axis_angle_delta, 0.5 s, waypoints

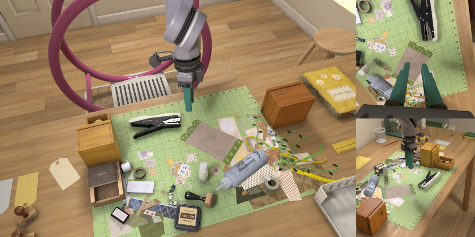R 93 -767 902, 3 -2 -100, 45 89 -1, 24. Camera -55 -1266 1453, 14 63 -76, 96 -27 -4

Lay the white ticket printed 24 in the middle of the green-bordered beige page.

position: -4.6 -12.2 -9.2; rotation: -0.09 -0.09 -0.99 14.6; gripper: 2.1
